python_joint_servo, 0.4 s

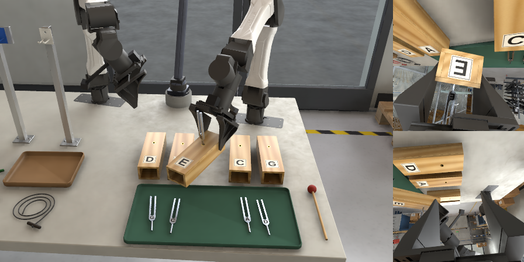R joints 37 17 74 77 57 -72, 329 -30 975, -19 53 -82, -93 -37 -2, 75. L joints 12 -13 129 24 84 -8, 384 219 898, 62 -24 -75, 37 93 1, 60. Camera 1257 414 1495, -82 -22 -53, -26 97 0
right.servo_j([0.638, 0.293, 1.298, 1.352, 0.999, -1.258])
right.gripper.move(0.075)
left.servo_j([0.210, -0.232, 2.247, 0.411, 1.466, -0.134])
left.gripper.move(0.060)

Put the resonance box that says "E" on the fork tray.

left.servo_j([0.181, -0.083, 2.169, 0.326, 1.628, 0.042])
left.gripper.move(0.050)
